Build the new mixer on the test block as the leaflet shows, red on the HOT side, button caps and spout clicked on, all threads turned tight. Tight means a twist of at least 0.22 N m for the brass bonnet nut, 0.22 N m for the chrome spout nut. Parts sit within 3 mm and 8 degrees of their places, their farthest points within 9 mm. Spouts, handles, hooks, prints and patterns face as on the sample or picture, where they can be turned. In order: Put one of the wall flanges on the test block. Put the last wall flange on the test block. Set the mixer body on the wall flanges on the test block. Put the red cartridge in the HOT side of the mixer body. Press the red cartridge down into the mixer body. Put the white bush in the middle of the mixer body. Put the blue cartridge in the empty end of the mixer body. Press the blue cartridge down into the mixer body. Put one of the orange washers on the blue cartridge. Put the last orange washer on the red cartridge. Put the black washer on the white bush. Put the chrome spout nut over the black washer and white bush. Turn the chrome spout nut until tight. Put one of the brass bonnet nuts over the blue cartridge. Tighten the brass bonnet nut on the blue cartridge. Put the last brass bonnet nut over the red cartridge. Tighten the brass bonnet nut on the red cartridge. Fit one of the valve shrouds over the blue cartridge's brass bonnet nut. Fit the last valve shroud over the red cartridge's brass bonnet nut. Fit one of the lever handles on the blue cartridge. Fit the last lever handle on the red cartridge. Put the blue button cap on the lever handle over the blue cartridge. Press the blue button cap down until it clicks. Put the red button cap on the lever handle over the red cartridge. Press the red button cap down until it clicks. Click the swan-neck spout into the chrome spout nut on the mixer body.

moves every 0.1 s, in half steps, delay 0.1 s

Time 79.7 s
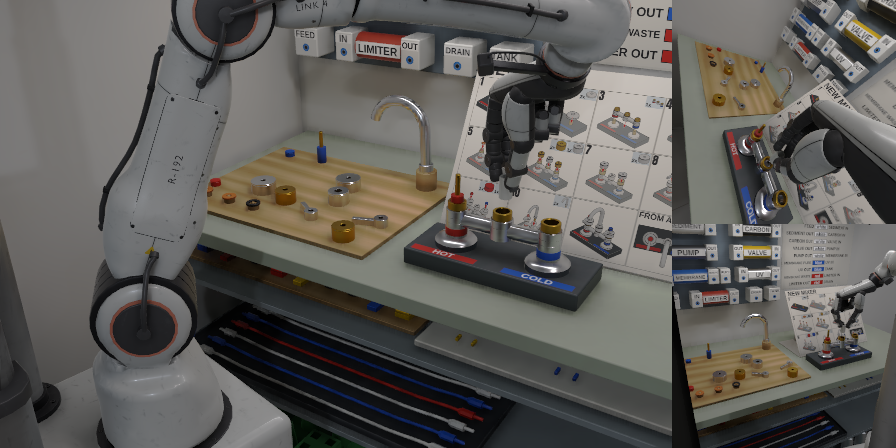C525 R562602506495600506489494599008t520553676i534584678m509582677r486561580l469560572e474528450

hold
hold
R496500500
hold
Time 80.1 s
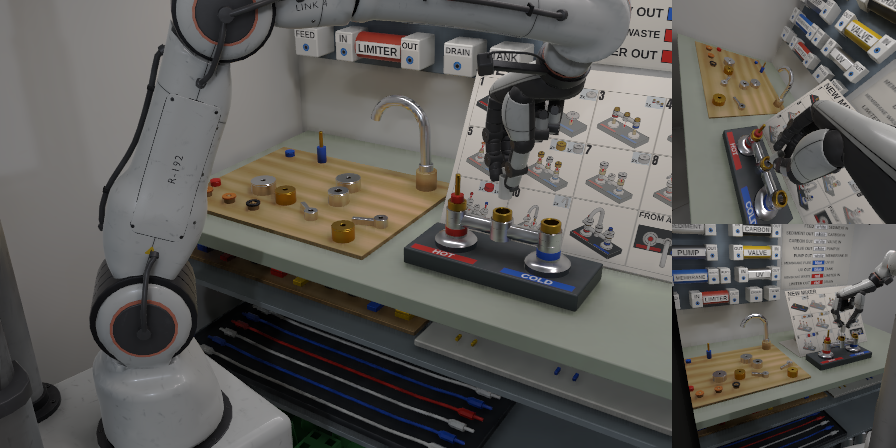C525 R562602506495600506489494599008t520553676i534584678m509582677r486561580l469560572e473528450

hold
hold
R498502501496500500500
R497508504488500499500
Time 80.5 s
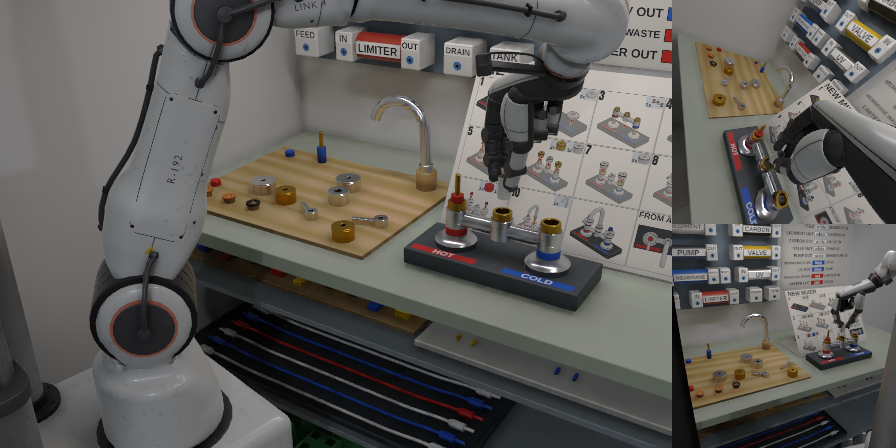C525 R562602506495600505489495599008t520553676i534584678m509582677r486561580l469560572e473528450

R497514508481500498500
R497518508480500496500
R496514506485500496500
R496506502490500498500
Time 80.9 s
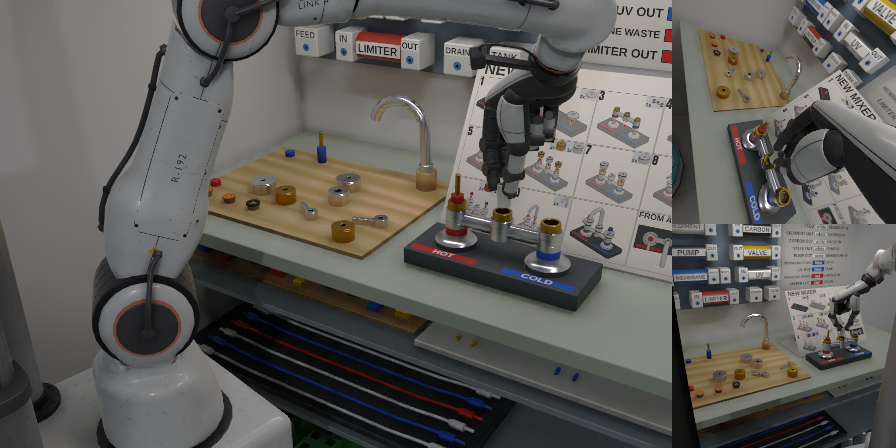C525 R561606507497600491489508599008t520553676i534584678m509582677r486561580l469560572e474529452

R497504499
R497506499
R498504501
hold
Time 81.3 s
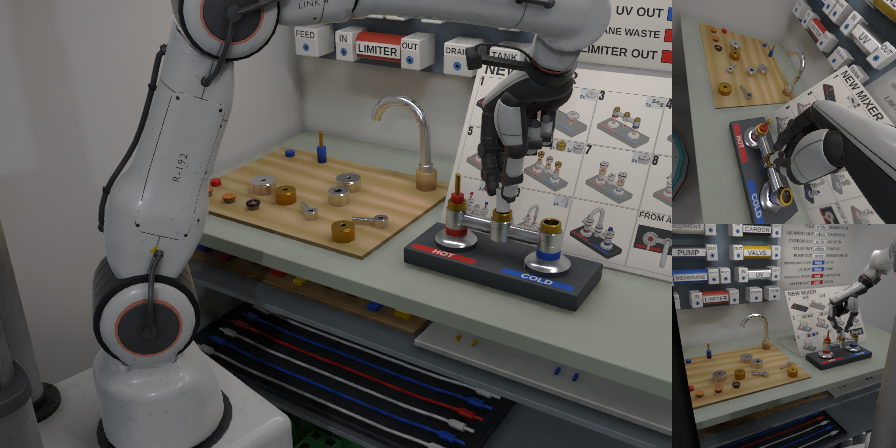C525 R561607507497599489489510599008t520553676i534584678m509582677r486561580l469560572e474529453

R497500504
R497500504
R497500504
R498500501
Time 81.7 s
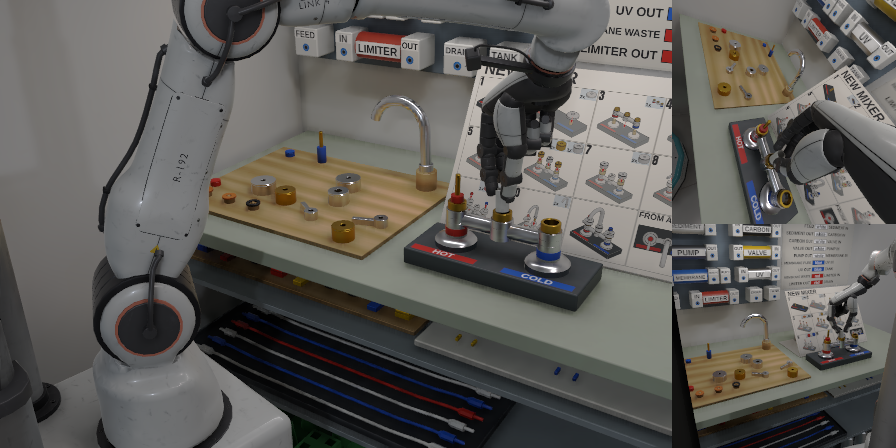C525 R561607508497599489489510599008t520553676i534584678m509582677r486561580l469560572e474529453

R499502498504500500500
R499504494510500502500
R498506492514500502500
R499508489516500501500
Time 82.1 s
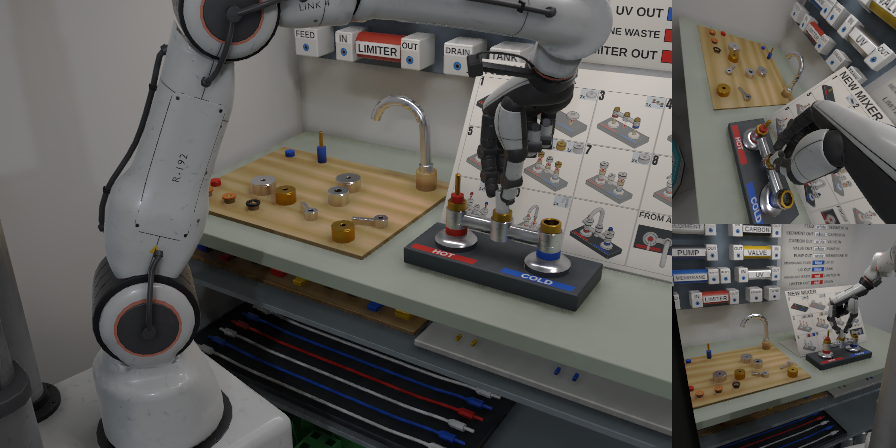C525 R561609507496600496488504599008t520553676i534584678m509582677r486561580l469560572e474529452

R499510489516500501500
R500512491514500502500
R499512494510500502500
R498510496t504514496i498489496m500496498
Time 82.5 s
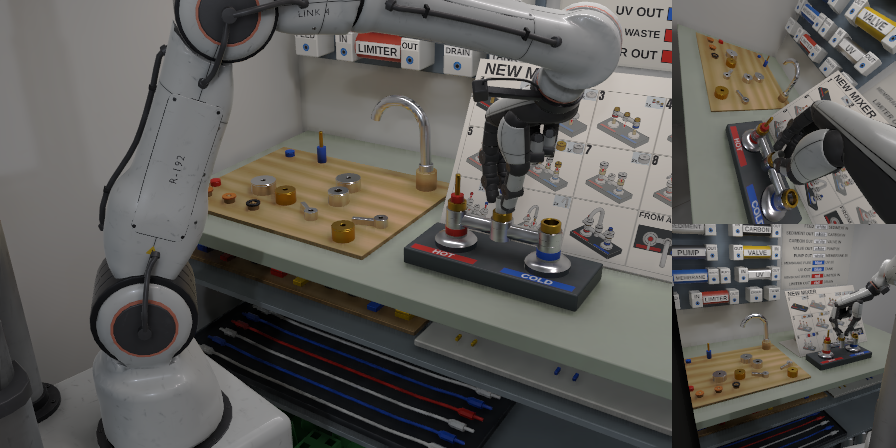C525 R561611506495600506488494599008t520553676i534584678m509582677r486561580l469560572e474529450

R499506498
R497502499
R497500499
hold
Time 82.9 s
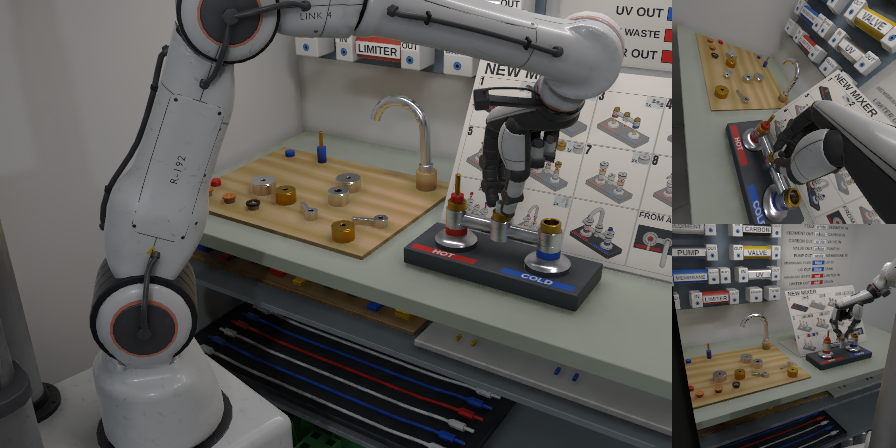C525 R561612506495600506489493599008t521553677i534583678m509581677r486561580l469560572e474529450

hold
Rt502507498i499495498m500498499
Rt500501500i500499500m500499500
Rt500499500i500501500m500501500
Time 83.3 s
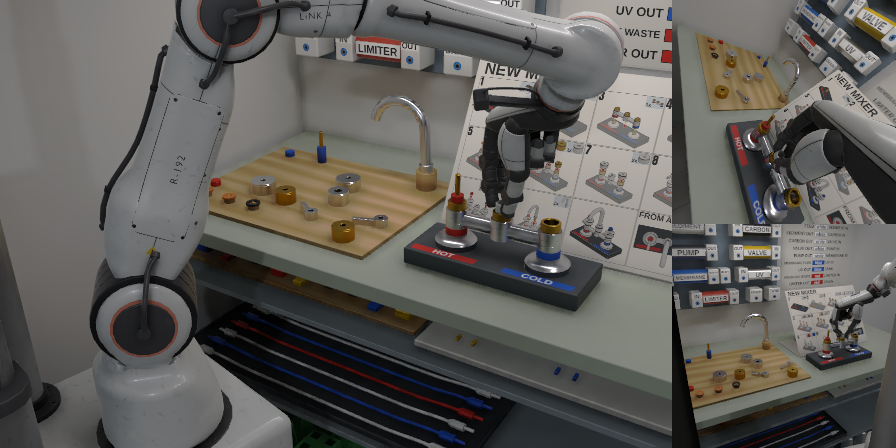C525 R561612506495600506489494599010t520552677i534584678m509582677r486561580l469560572e474529450

Rt500498500i500502500m500502500
Rt500498500i500502500m500503500
Rt500498500i500503500m500503500
Rt501492500i500507500m500508500r500500504l501497503
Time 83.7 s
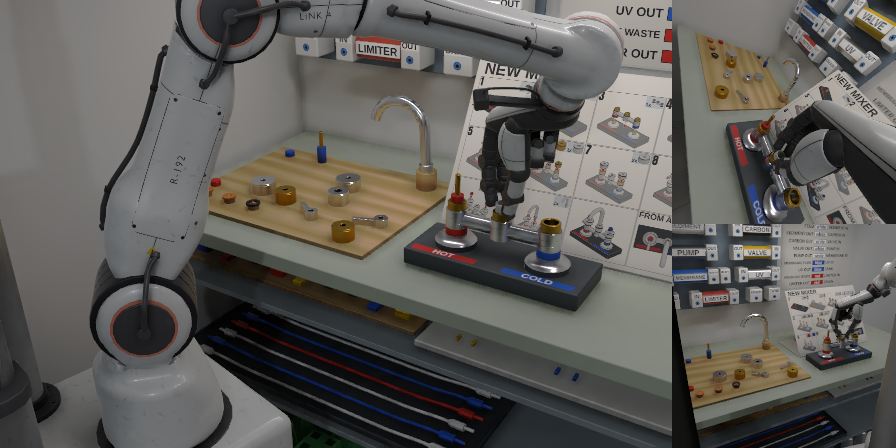C525 R561612506495600506489494599015t520549677i534586678m509585677r486561580l469560572e474529450

Ri499506500r500499506l500498504
Ri499503500r500495507l501497508
Rm500501501r500497508l500499505
Ri500499500r500501505
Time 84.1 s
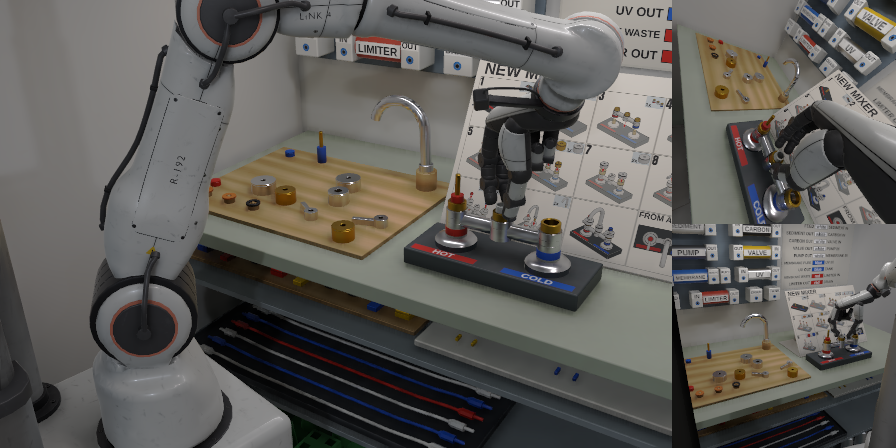C525 R561612506495600506489494599028t521542677i533592678m509591677r486557588l469556579e474529450

Rr500501505l501500502
R499496498l501500502
R499486498l501500502
R496472502r500499502l500500503
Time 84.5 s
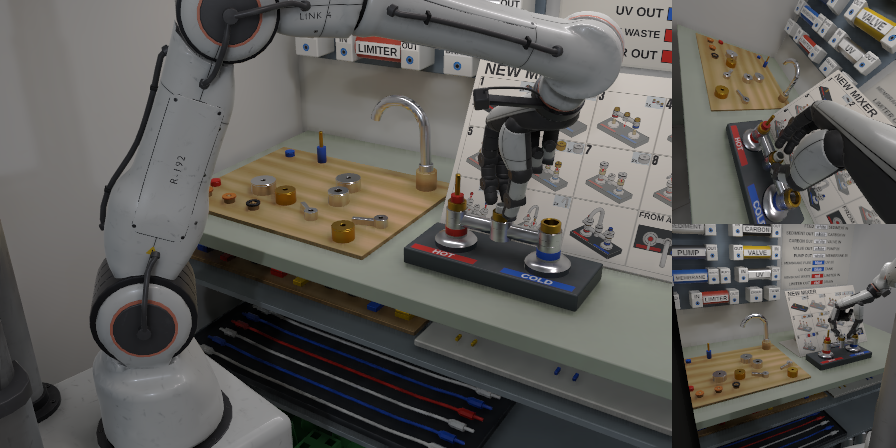C525 R561611506495600506489493599028t521542677i534591678m509591678r486558593l470556582e474529450

R491450513502502499500
R481436530500504500500t500498500i500502500m500502500
R466438553500508500500l501499501
R453452575500512500500
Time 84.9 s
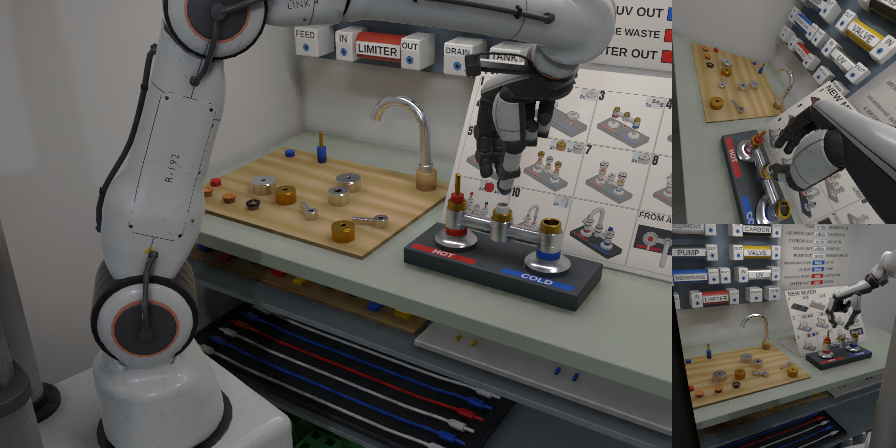C525 R558600513495600506492493599030t521541677i534592678m509592678r486557594l470556584e469527450

R445468588499512498500
R443484591499512498500
R443494596502514499500
R441498597502514499500
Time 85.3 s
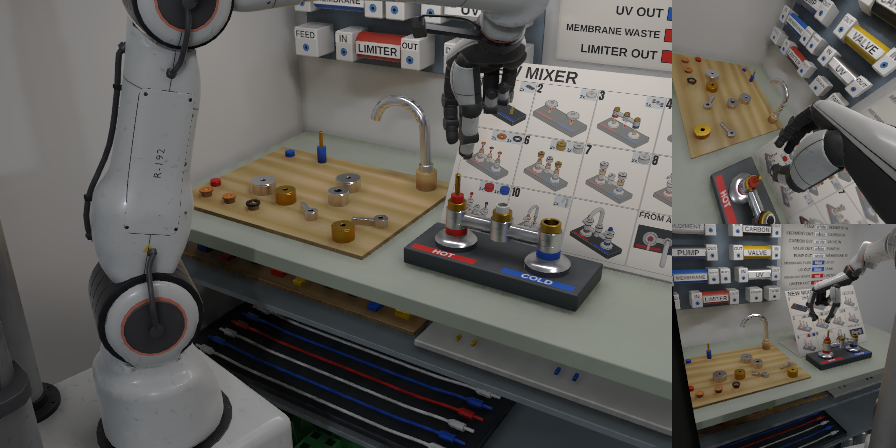C525 R546595533496600505502495600032t521540677i534593678m509593678r486557594l470555585e460525452

R442498594502514499500
R442498594502514499500
R442498594503514496500
R442500594503514496500
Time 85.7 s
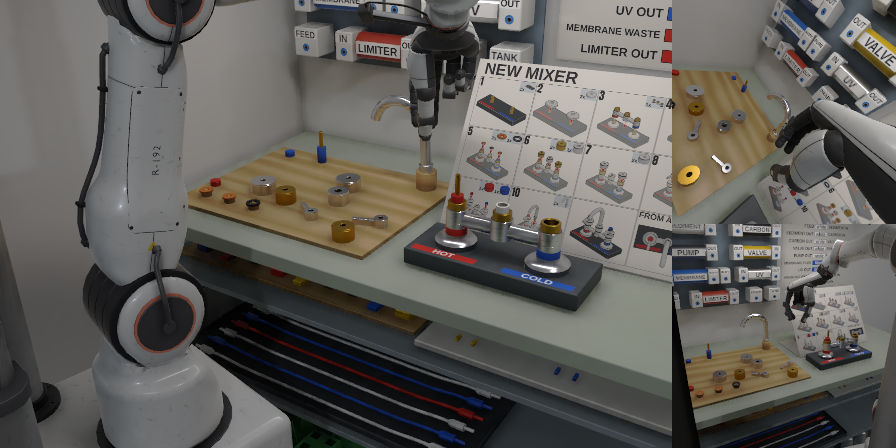C525 R534595554498600504513496599032t521540677i534593678m509593678r486557594l470555585e456524454

R444500593502514499500
R445500595502514499500
R445500595502514499500
R442498594504514498500
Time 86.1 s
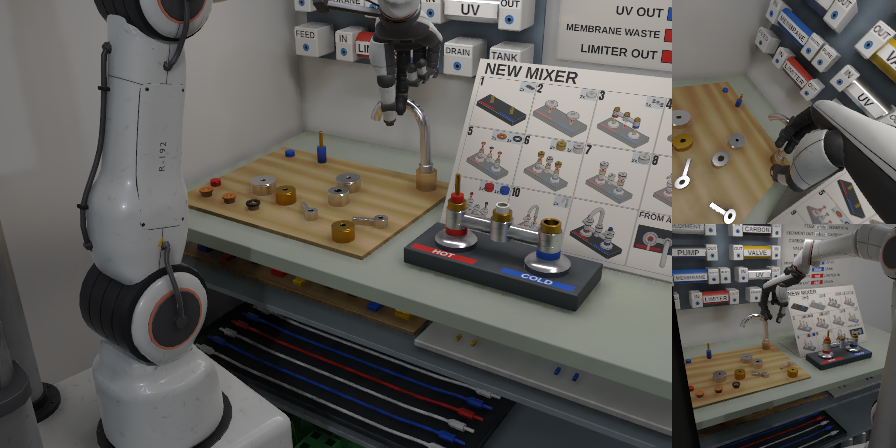C525 R522596575499600503523497597032t521540677i534593678m509593678r486557594l470555585e455525459

R442498594504514498500
R444498593501514497500
R445500595501514497500
R443504596502514499500
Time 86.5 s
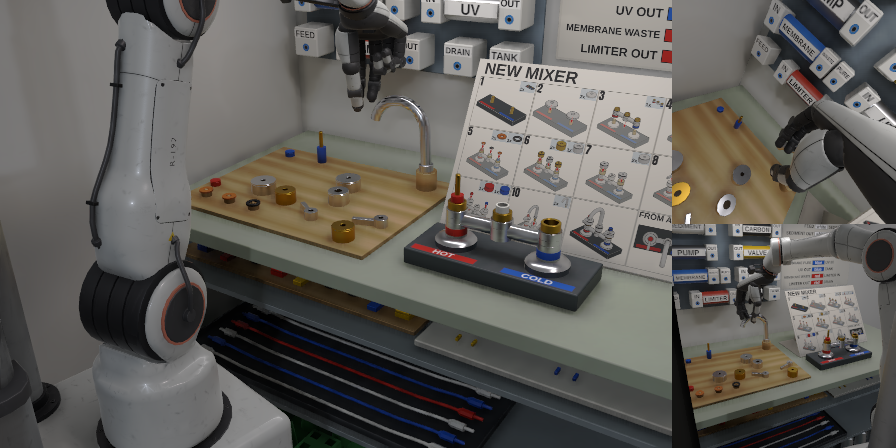C525 R510595596500600503534497594032t521540677i534593678m509593678r486557594l470555585e456527469

R445512595502514499500
R447522591502512499500
R449538586502512499500
R453552577502512499500
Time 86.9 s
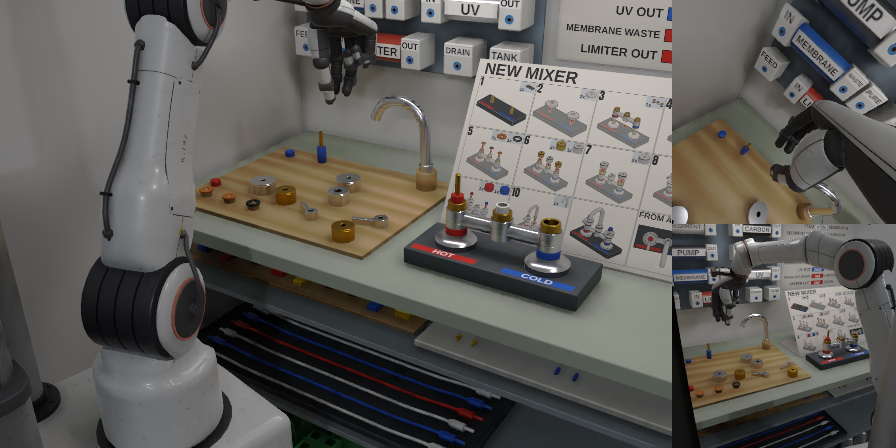C525 R498600616501600502543498590032t521540677i534593678m509593678r486557594l470555585e456533484

R464566558502508499500
R477572538502506499500
R489568519
R495554507
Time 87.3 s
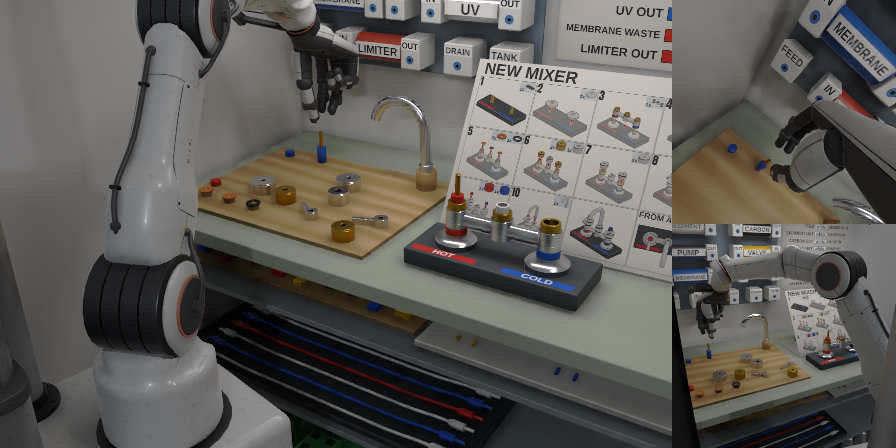C525 R492615626501600502548498588032t521540677i534593678m509593678r486557594l470555585e455539493

R500534500
R501520497
hold
R501502497
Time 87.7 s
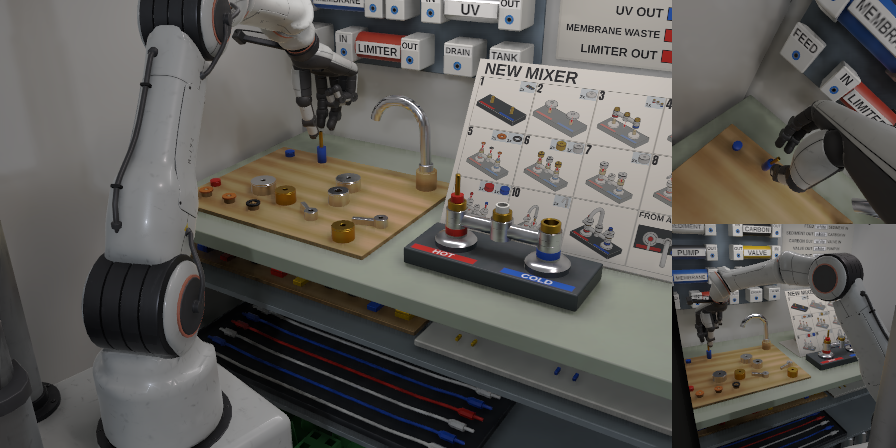C525 R492621627502600503547497588032t521540677i534593678m509593678r486557594l470555585e455539494

R500500496
hold
hold
hold
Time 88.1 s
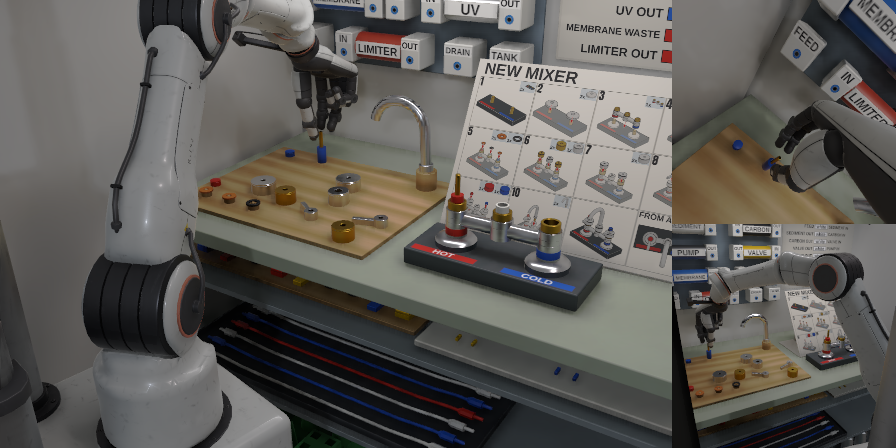C525 R492621626502600503547497588032t521540677i534593678m509593678r486557594l470555585e455539494

hold
hold
R503496496
hold
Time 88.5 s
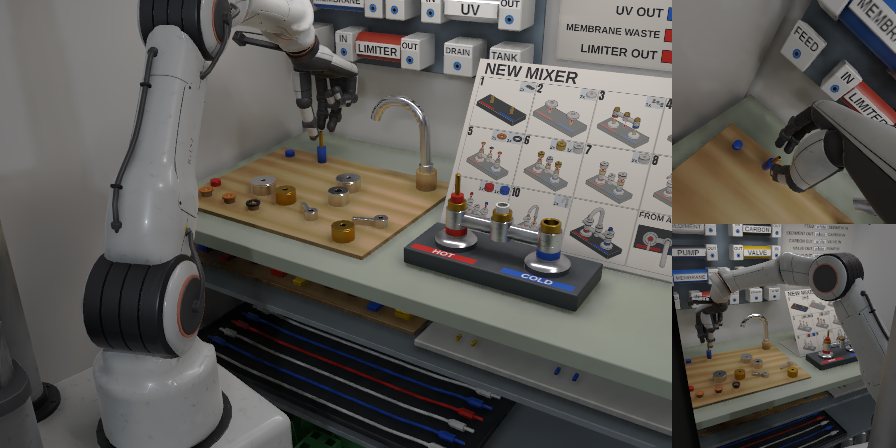C525 R492621626502600503547497588032t521540677i534593678m509593678r486557594l470555585e455539494

hold
hold
R498510496
R500522496
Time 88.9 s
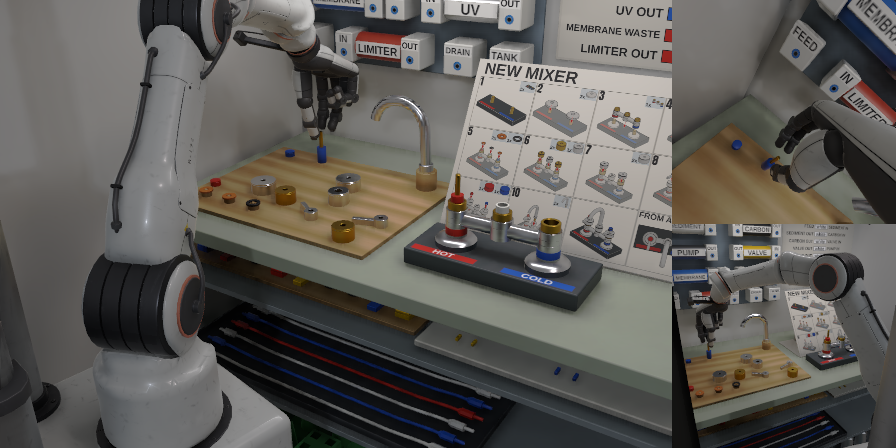C525 R492622626502600503547497588032t521540677i534593678m509593678r486557594l470555585e455539494

R500536496
R501538497502500499500
R498532496
R499516498
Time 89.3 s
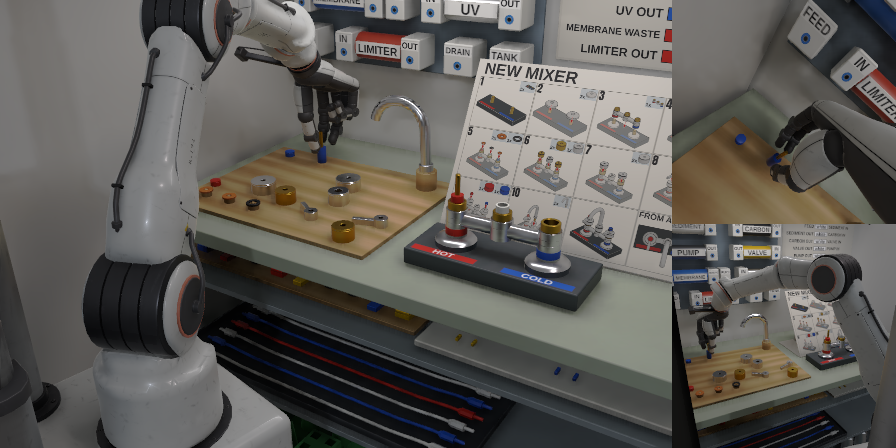C525 R492630626502600503547497588032t521540677i534593678m509593678r486557594l470555585e456540495

R501504497
R501502497
hold
hold
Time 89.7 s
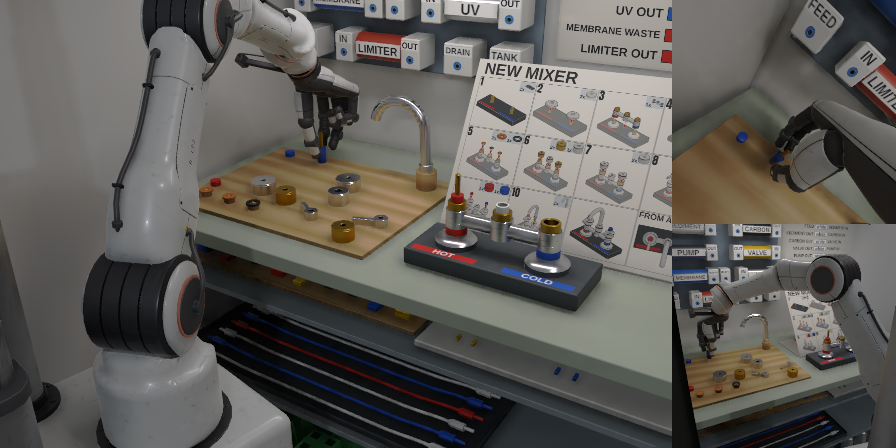C525 R492631626502600503548496588032t521540677i534593678m509593678r486557594l470555585e456540495

hold
Rt500506500i500495500m500495500
hold
Rt500506500i500495500m500494500
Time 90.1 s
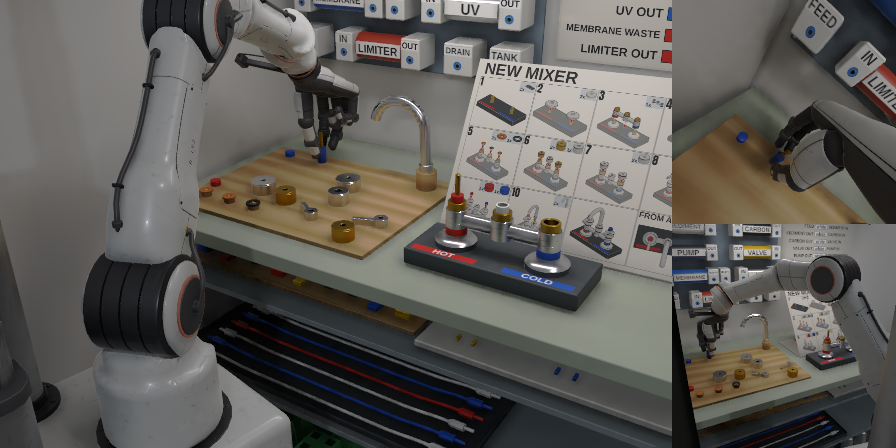C525 R492631626502600503548496588024t521544677i534589678m509589678r486557594l470555585e456540495

Rt500505500i500495500m500494500
Rt500505500i500495500m500494500
Rt500505500i500495500m500494500
Rt500505500i500495500m500494500
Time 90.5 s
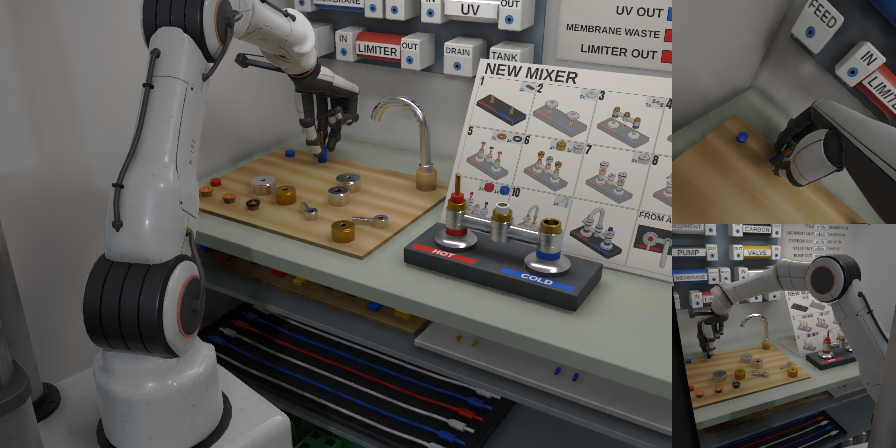C525 R492631626502600503548496588013t521549677i534584678m509583678r486557594l470555585e456540495

Rt500502499i500499499m500499499
Rt501509497i499496498m500497497r500501498l500500498
Rt502516494i498494497m500494496r500500496l500500496
Rt502520493i498491497m499491496r500500496l501500496
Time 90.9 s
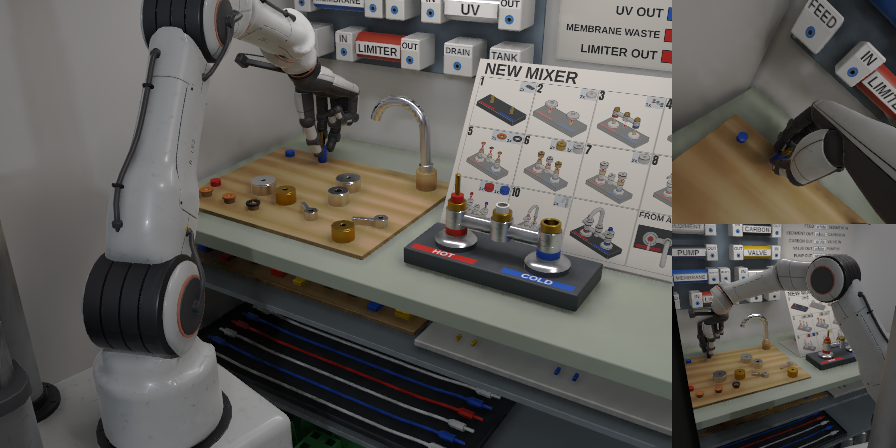C525 R492631626502600503548496588010t521551676i534583678m509582677r486557592l470555583e456540495

Rt502518494r500500496l501501496
Ri498490497r500500496l501501496
Rm500493497r500500496
Rr499501496l500501497
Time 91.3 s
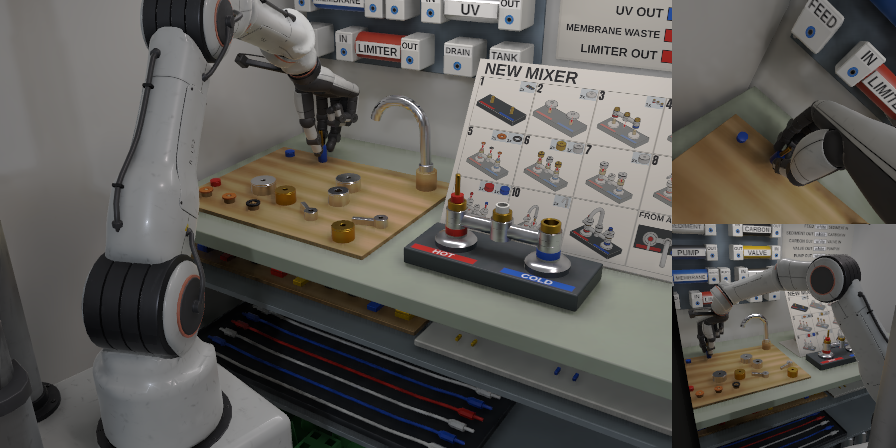C525 R492631626502600503548496588009t521552676i534584678m508580677r486557587l470556578e456540495

Rr499501496l500501497
hold
R500490496t501517494r500501496l500501497
R500478496
